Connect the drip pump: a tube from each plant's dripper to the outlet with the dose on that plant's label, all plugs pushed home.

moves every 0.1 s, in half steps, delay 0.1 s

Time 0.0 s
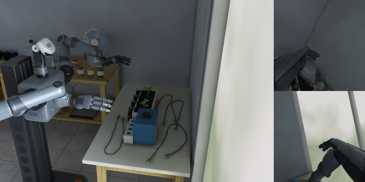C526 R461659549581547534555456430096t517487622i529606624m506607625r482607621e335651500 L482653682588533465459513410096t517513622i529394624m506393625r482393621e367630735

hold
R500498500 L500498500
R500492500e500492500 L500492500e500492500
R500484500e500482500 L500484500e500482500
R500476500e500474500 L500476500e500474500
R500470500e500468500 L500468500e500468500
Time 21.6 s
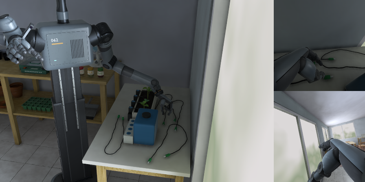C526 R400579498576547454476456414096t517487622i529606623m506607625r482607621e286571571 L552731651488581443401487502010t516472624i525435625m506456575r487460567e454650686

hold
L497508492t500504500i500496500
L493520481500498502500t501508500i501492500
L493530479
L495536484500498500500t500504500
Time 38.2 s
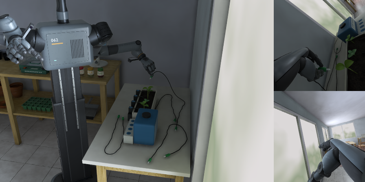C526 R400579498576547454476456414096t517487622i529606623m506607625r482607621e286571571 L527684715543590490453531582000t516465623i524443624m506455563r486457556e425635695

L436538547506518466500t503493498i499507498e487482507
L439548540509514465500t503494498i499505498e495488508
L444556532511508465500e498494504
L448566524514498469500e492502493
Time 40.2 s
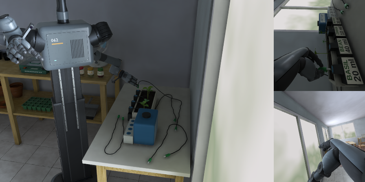C526 R400579498576547454476456414096t517487622i529606623m506607625r482607621e286571571 L501714730581558509469529591000t517466623i524442625m506455563r486457556e420634694

L500510500e509498509
L500508500e508498507
L500508500e508500505
L500508500
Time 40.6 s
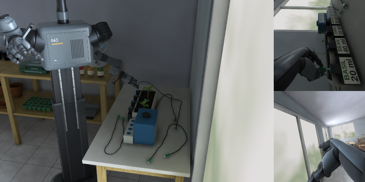C526 R400579498576547454476456414096t517487622i529606623m506607625r482607621e286571571 L501715730581558510469529591000t516465623i524442625m506455563r486457556e422633695

Lt503492498i499508497
L502506500t503491497i499510496
Lt504490497i499511496
Lt504488496i499513495
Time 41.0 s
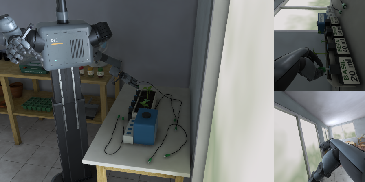C526 R400579498576547454476456414096t517487622i529606623m506607625r482607621e286571571 L501716730581558509469529591000t515464623i524442624m506455563r486457556e422633696

Lt505487496i499515494
Lt505487495
Lt505486495i499516493
L502498500
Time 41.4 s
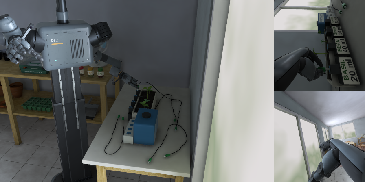C526 R400580497576547454476456414096t517487622i529606623m506607625r482607621e286571571 L501716730581558509469529591000t516463622i524443624m506455563r486457556e422634696

L502492498t504491497i499513495e494490504
L502496498t504496499i500507498m500500501r500500501e498490506
L500502500t500500501i500500501m500500503r500501503
L500506500t500498500i500501500
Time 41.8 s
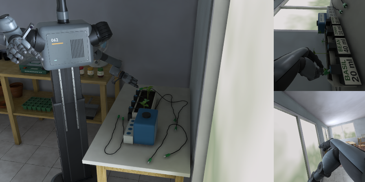C526 R400579498576547454476456414096t517487622i529606623m506607625r482607621e286571571 L502715730581558510469529591000t518460622i524448623m506455564r486457557e422632696

L500506500t499501502i500498502m500501510r500502510
Lt500499501i500500501m500501509
Lt500498501i500501501r500501506
Lt500498499i500502499
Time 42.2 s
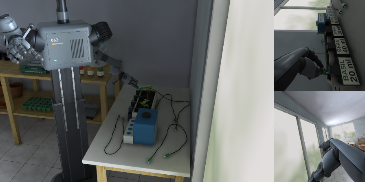C526 R400579498576547454476456414096t517487622i529606623m506607625r482607621e286571571 L502716730581558510469529591000t517460623i524447625m506457574r487460566e423633696

L500496500500502506500t500501500i500500499
L502490500499504514500t500507500i501494500
L506486500500506522500t500512501i501488501e489478511
L508486501500508530500t500512500i501488501e491478511
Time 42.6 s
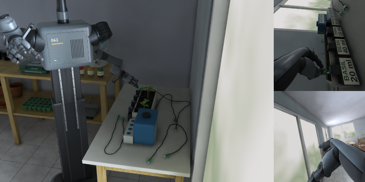C526 R400579498576547454476456414096t517487622i529606623m506607625r482607621e286571571 L502715730577564508468527591000t517463624i524444624m506456575r487460567e422631697

L510484503499508536500e497480514
L514486503499508538500e507484515
L516490503499508538500e518482521
L516492501499510536500
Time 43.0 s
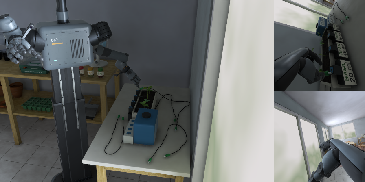C526 R400579498576547454476456414096t517487622i529606623m506607625r482607621e286571571 L503713730558581504468519593011t517473623i525434625m506456575r487460567e421627700

L518494503499510536500
L518496503499510538500e546480529
L516496501499508538500e549494522
L518498501499508536500e551506512
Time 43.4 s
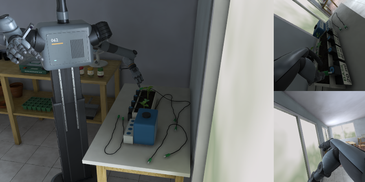C526 R400579498576547454476456414096t517487622i529606623m506607625r482607621e286571571 L506712731534594500470511595012t517473623i525434625m506456575r487460567e429622706

L520500503499508536500e558516504
L520502501499510538500e564522501
L518502501499510538500e570524497
L518506501499510538500e579522492
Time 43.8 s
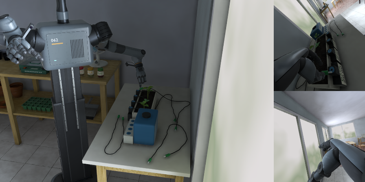C526 R400580498576547455476456414096t517487622i529606623m506607625r482607621e286571571 L509712731507600497474504597012t517473623i525434625m506456575r487460567e441625708

L516508501499508534500
L516508501500506530500
L514508501500506522500
L510508501501504516500
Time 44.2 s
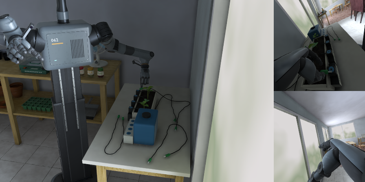C526 R400579498576547454476456414096t517487622i529606623m506607625r482607621e286571571 L512714731483598497479500598012t517473623i525434625m506456575r487460567e458627707

L506506500
L502504498500502504500
hold
L500500500500500500500
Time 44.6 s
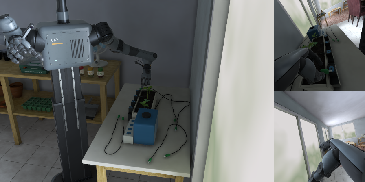C526 R400579498576547454476456414096t517487622i529606623m506607625r482607621e286571571 L513715731477597497481499598012t517473623i525434625m506456575r487460567e466628705

hold
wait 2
L498506502
L494514502
L498518500
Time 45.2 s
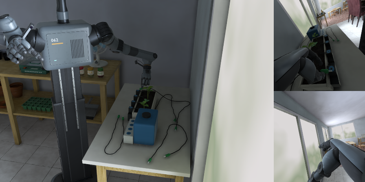C526 R400579498576547454476456414096t517487622i529606623m506607625r482607621e286571571 L512715732477597497480499598012t517473623i525434625m506456575r487460567e467628705

L502518500
L504514500
L504512498
L502506500
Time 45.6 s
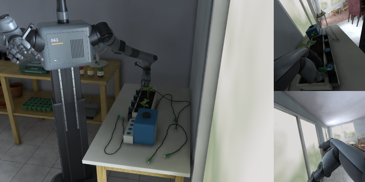C526 R400579498576547454476456414096t517487622i529606623m506607625r482607621e286571571 L512719731477597496481499598012t517473623i525434625m506456575r487460567e470629703

L500502500500500498500
hold
Lt500497500i500503500
Lt500495500i499505500
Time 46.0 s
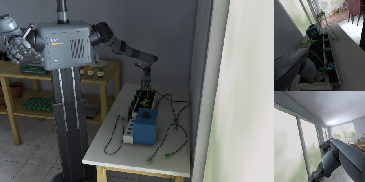C526 R400579498576547454476456414096t517487622i529606623m506607625r482607621e286571571 L513720731478597497481499598012t517473623i525434625m506456575r487460567e471630702

Li499505500
Lt500496500i499506500
Lt500496500i499506500
Lt500496500i499506500
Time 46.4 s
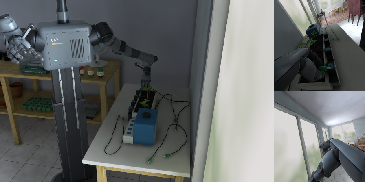C526 R400579498576547454476456414096t517487622i529606623m506607625r482607621e286571571 L513720731478597497480499598004t517469623i525439625m506456575r487460567e471630702

Lt501497499i500504498
Lt501491497i499510496m500500498r500500498
Lt502484495i499515493m500500497r500500497
Lt502483494i499516493
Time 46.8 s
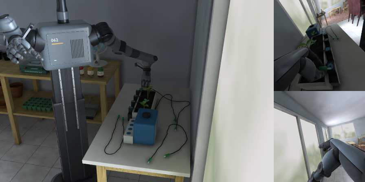C526 R400579498576547454476456414096t517487622i529606623m506607625r482607621e286571571 L512720731478598497480499598003t516468624i524442625m506456575r487460566e471630702

Lt503483495i499516493m500500497r500500497
Lm500500497r500500497
Lt505484495m500500497
Lm500500497r500500497
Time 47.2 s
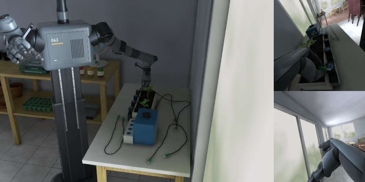C526 R400579498576547454476456414096t517487622i529606623m506607625r482607621e286571571 L513720731478597497480499598000t514466623i524443625m506456570r487460562e471630702

hold
Lm500500497r500499497
Le498510494
Lm500500497r500499498e499522486
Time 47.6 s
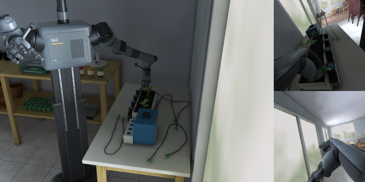C526 R400579498576547454476456414096t517487622i529606623m506607625r482607621e286571571 L513720732478597497481499598000t515466623i524443625m506456567r487459559e471630702

L500500500e499526482
L500500502502500500500e503524480
Lt506484495m500499499r500499499e508522479
Le512520479
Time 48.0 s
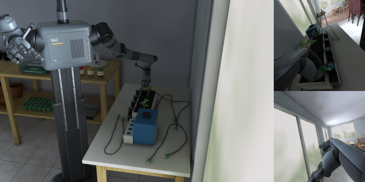C526 R400579498576547454476456414096t517487622i529606623m506607625r482607621e286571571 L513720732478598497480499598000t515466623i524443625m506456564r487459557e471634699

L500498500e507518482
L500492502e497512492
L498488500500498496500
L494486500501496488500
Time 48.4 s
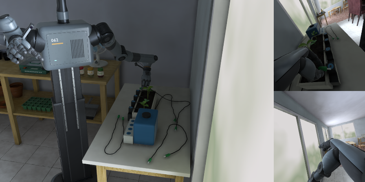C526 R400579498576547454476456414096t517487622i529606623m506607625r482607621e286571571 L513719732478598497480499598001t516466623i524443625m506455564r486458557e472638695

L492486499501494480500
L490486499502492470500
L488486499501490466500
L486486499501490464500
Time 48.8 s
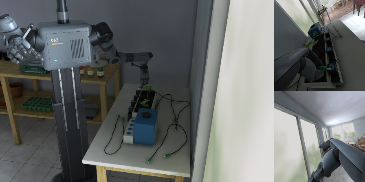C526 R400579498576547454476456414096t517487622i529606623m506607625r482607621e286571571 L512716731492600498477500597001t516466623i524443625m506455564r486458556e459643694

L486488499503490464500
L486490499503488462500
L486490497501488462500
L486492497501490462500
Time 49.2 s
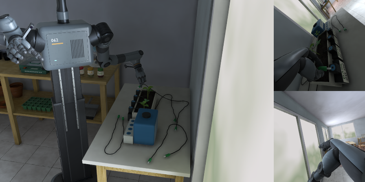C526 R400579498576547454476456414096t517487622i529606623m506607625r482607621e286571571 L510714731519598500470506595001t516466623i524443625m506455564r486458556e445648689

L486492499503490464500e467520459
L484492499503490464500e484528449
L484494497501490462500e496530444
L484496497503490462500e506530446
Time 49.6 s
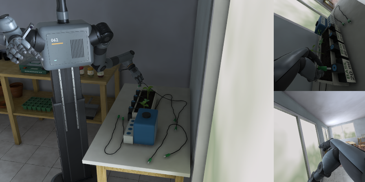C526 R400579498576547454476456414096t517487622i529606623m506607625r482607621e286571571 L508711731548588504465515593001t516466623i524443625m506455564r486458556e438653680

L484496497503490464500e512526449
L482498497503490464500e517522455
L482498499502490466500e521518461
L484498497502492470500e522514472
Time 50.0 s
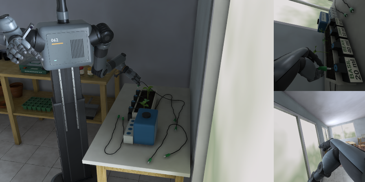C526 R400579498576547454476456414096t517487622i529606623m506607625r482607621e286571571 L505710730569571511463523590001t516466623i524443625m506455564r486458556e440658669

L486500497502494476500e518510479
L488502497499494484500e513506487
L490502497499496490500e509504493
hold
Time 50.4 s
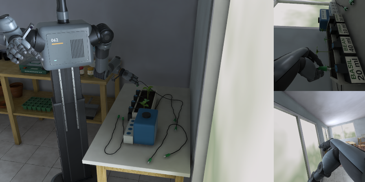C526 R400579498576547454476456414096t517487622i529606623m506607625r482607621e286571571 L503710730579559514463528588001t516466623i524443625m506455564r486458556e443661664

hold
hold
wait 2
L508508497e514502499
L516516495
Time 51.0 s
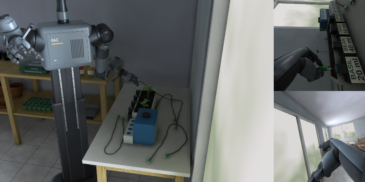C526 R400579498576547454476456414096t517487622i529606623m506607625r482607621e286571571 L502710730580558515463528588001t516466623i524443625m506455564r486458556e444661663

L512518495t506483494
L504516498
L500514500e493498508
L500510502
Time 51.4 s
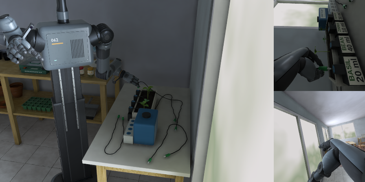C526 R400579498576547454476456414096t517487622i529606623m506607625r482607621e286571571 L504713729580558515463528588001t516466623i524443625m506455564r486458556e446661664

L500508500
L500508500
L502508500
L500510500e492498505
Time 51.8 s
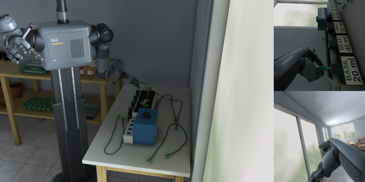C526 R400579498576547454476456414096t517487622i529606623m506607625r482607621e286571571 L504715729580558515463529588001t517466623i524443625m506455564r486458556e446661665

hold
hold
L500508500
hold
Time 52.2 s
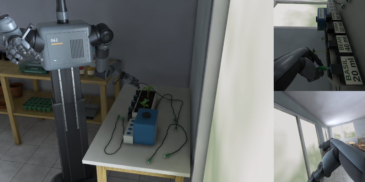C526 R399580497576547455476456414096t517487622i529606623m506607625r482607621e286571571 L504715729580558515463528589000t516465623i524442625m506455564r486458556e445660665

hold
L500502500
L498496500e506502494
L498496502
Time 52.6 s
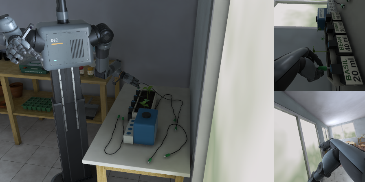C526 R400580497576547454476456414096t517487622i529606623m506607625r482607621e286571571 L505715729580558515463528589000t516465623i524442625m506455564r486458556e444660665

L500496502
hold
L498498500
hold
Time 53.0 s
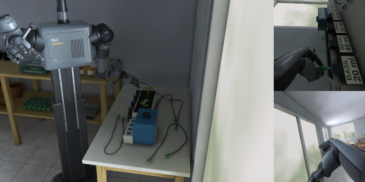C526 R400579498576547454476456414096t517487622i529606623m506607625r482607621e286571571 L504715729580559515463528588000t517466623i524442625m506455564r486458556e445661665

hold
hold
hold
L500500502
L500502502
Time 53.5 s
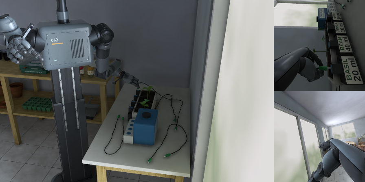C526 R400579498576547454476456414096t517487622i529606623m506607625r482607621e286571571 L504715729580559515463528588000t517466623i524442625m506455564r486458556e445661665

L500504500t504484495
L500506500
L500508500
L500506500e492498505
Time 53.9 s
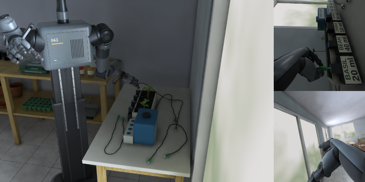C526 R400579498576547454476456414096t517487622i529606623m506607625r482607621e286571571 L504716729580558515463528588001t517466623i524442625m506455564r486458556e445660665

hold
hold
hold
L500506502498500498500
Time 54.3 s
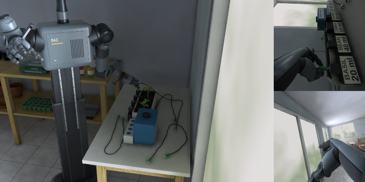C526 R400579498576547454476456414096t517487622i529606623m506607625r482607621e286571571 L504716729580558515463528588001t517466623i524442625m506455564r486458556e444660666

L500510502498500496500e495494514
L500514504496500496500e493492518
L498514504e495494520
L500510504498500498500e497496512
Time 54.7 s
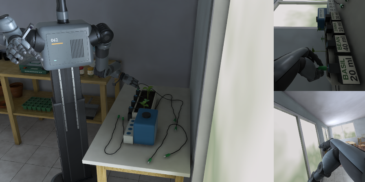C526 R400579497576547454476456414096t517487622i529606623m506607625r482607621e286571571 L504717730581557514464530588000t516465623i524442625m506455564r486458556e443659668

L500508502
hold
hold
L502508502t505477491i498525488
L502510502t506473488i498530485e495496508
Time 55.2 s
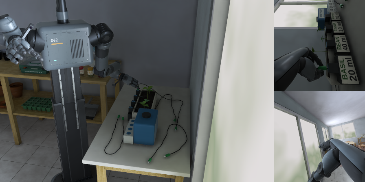C526 R400580497576547454476456414096t517487622i529606623m506607625r482607621e286571571 L504718730582556513464532588000t516465623i525442625m506455564r486458556e443659670

L502514504t506472488i497531484e493494514
L502518506t507473488e495494516
L501522508i497532483
L501524508t505475488i497532483
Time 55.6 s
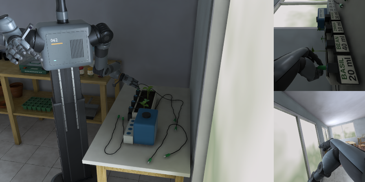C526 R399580497576547455476456414096t517487622i529606623m506607625r482607621e286571571 L504718730582555513465532588000t515462622i525441625m506455564r486458556e442658671

hold
L504520506
L504518506
hold
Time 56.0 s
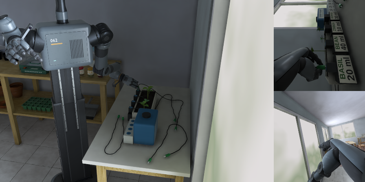C526 R399580497576547455476456414096t517487622i529606623m506607625r482607621e286571571 L504719730582555513465532588000t513460621i525440626m506455564r486458556e442657673

hold
L502518506
L500520506
hold
hold
